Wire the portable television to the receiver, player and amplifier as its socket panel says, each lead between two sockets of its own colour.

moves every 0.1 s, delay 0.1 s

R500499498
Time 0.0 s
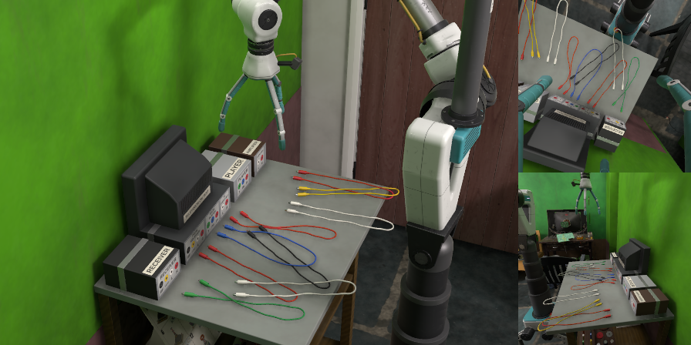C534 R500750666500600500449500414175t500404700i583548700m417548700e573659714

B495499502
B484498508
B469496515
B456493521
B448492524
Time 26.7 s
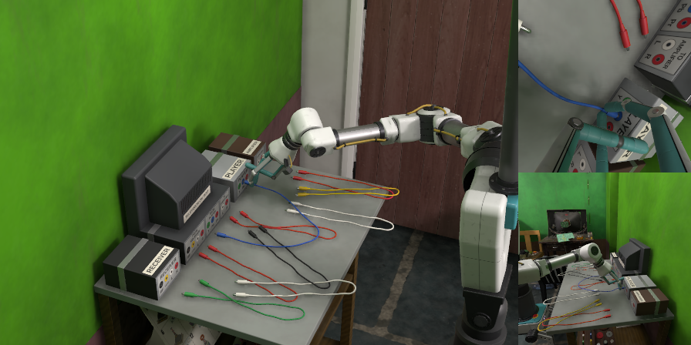C534 R494853755447583519422444528033t500553654i508501698m492498698e624796743

Ri489502497m509505498
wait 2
Ri486499495m513504496
Ri481499493m518504494
Ri480501493m520502493
Ri479502493
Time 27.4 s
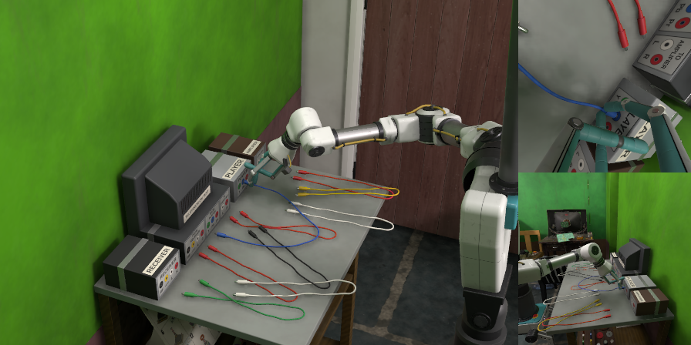C534 R493853755447583519422444528033t500553654i508501698m493498698e623796743

Ri483501494
hold
hold
hold
hold
R494499503
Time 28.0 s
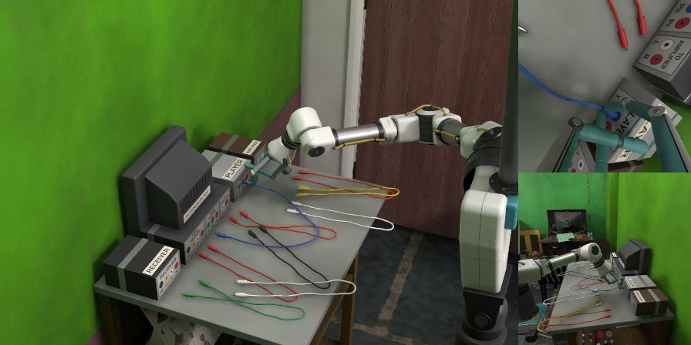C534 R493852755447583519422444528033t500553654i509501698m493497697e623796743

R489498506
R485497507m518504494
R484496507i482505495m516506496
R486495506i482509497m514511498
R490496505i481508496m517510496
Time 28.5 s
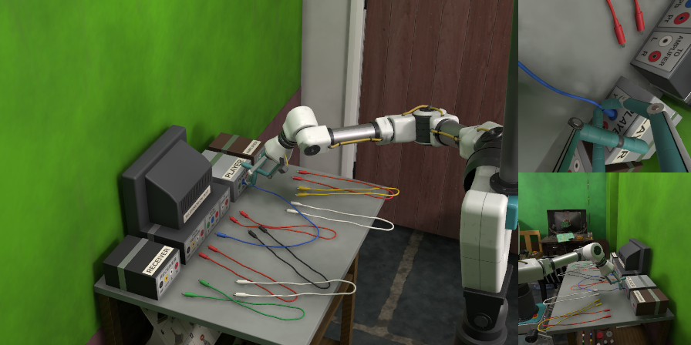C534 R491853756448583519422445528037t500553654i510495696m495491695e620796742

R497498503
R503499500
R507500499
R508500499
R506500499
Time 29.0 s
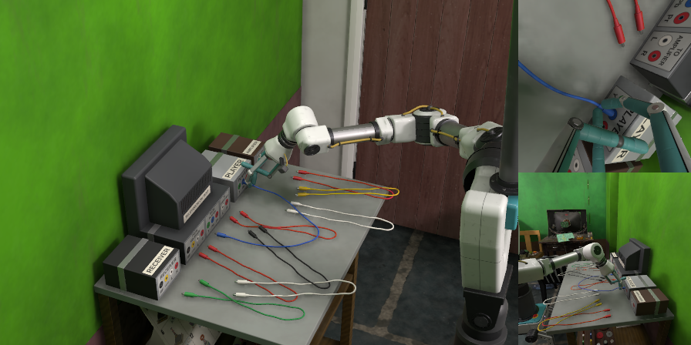C534 R491853756448583519422444528037t500553654i510496696m496492695e621796743

hold
Ri481502494m518503494
R500498500i481500494
Rm518501493
hold
R497497501
R492495503
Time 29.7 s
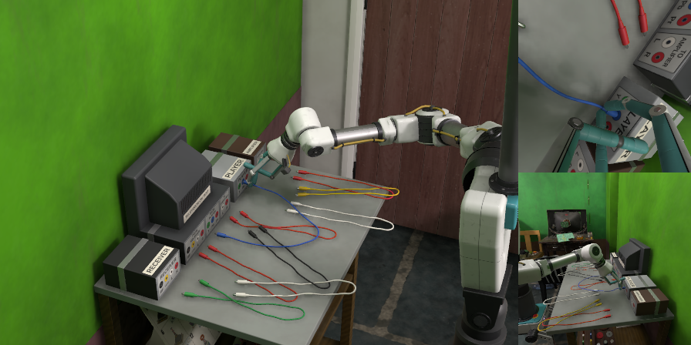C534 R493853756447583519422444528034t500553654i510500697m495496696e623797743

R486494506
R481493507
R481493507
R485494507
R492496504
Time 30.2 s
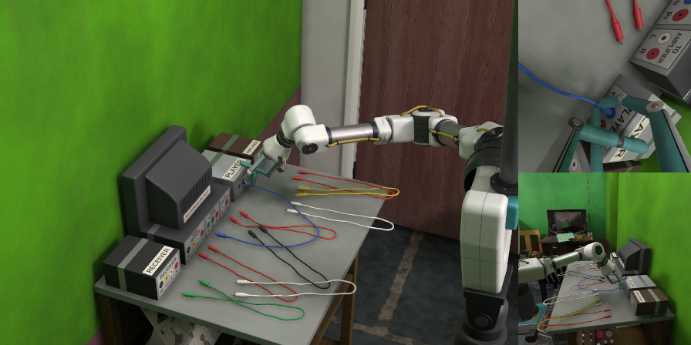C534 R490852756448583518422445528042t500553654i511491694m496486693e619796742

R502499500
R508500498
R510501497i480510497m518511496
R509500497i480505495m520506493
hold
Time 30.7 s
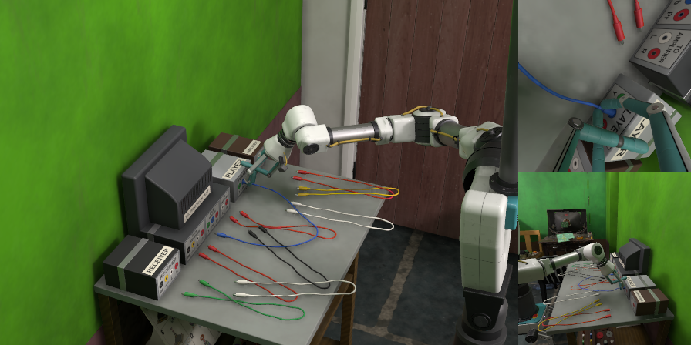C534 R491852757447583519422444528036t500553654i510496696m495492695e621797742

hold
hold
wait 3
R502499499
hold
hold
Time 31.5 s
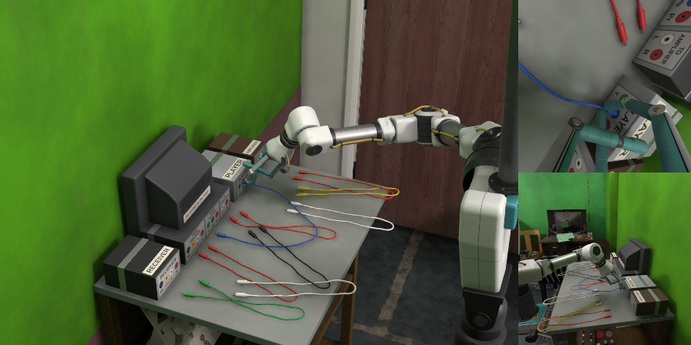C534 R492853756447583519422444528033t500553654i510499698m497496695e622797743

hold
Ri505503500m491505502
Ri509505500m483509503
R501498499i512507499m483509503
Ri508505500m490506502
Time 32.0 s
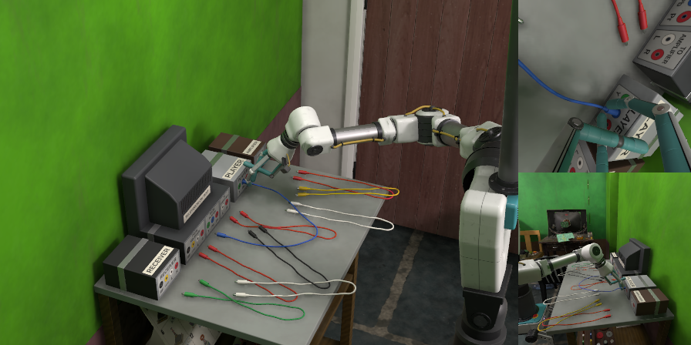C534 R493853757447583519422444528043t500553654i516503697m486503697e623797743

Ri497501501m503501501
Ri492500502m507500501
Ri492500502m507500501
Ri495500501
hold
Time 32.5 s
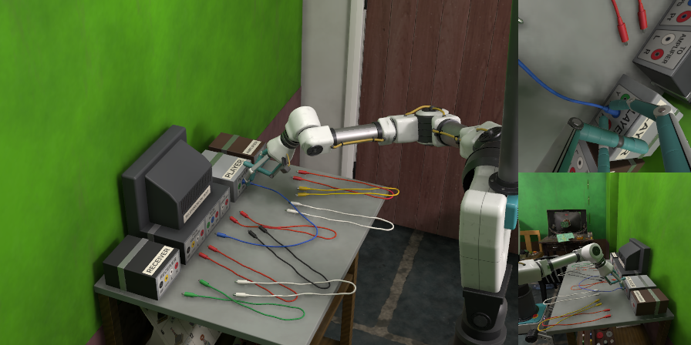C534 R492853757447583519422444528043t500553654i514506699m487506699e623797743

Ri497500500
Ri496500500
Ri495500500
Ri495499500
Ri496500499
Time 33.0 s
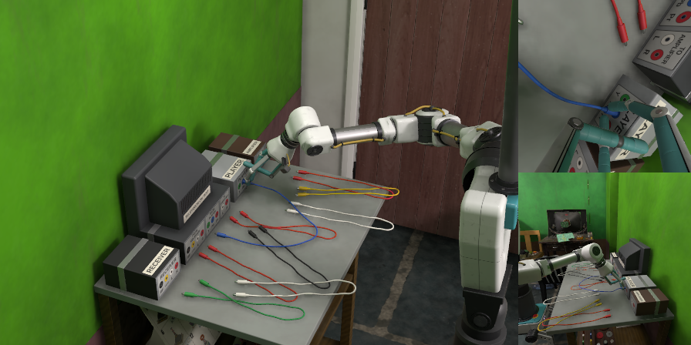C534 R492853756447583519422444528040t500553654i511506700m488506699e623797743

hold
R501498499i498500498
R503493499i499500498
R504487496i500500498
R502481484i502500499e500493502
R498480470500501500500i502500501e494496500
R491485456500503501500e485502495
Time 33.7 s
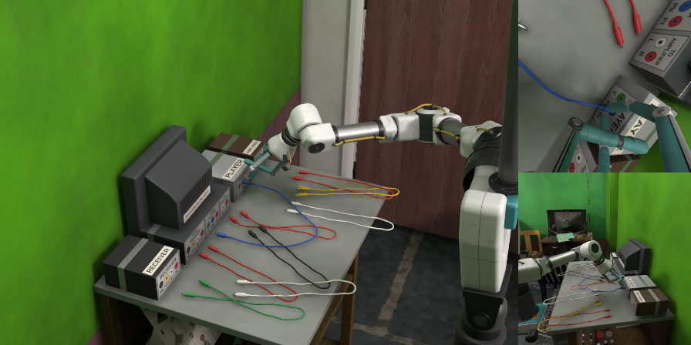C534 R493849754447583519422444528040t500553654i511506698m488506699e623796743

R486491447501505501500
R482496442501506502500i500500501
R481498440501507502500
R481499440501508502500
R481498440501508503500e463515477
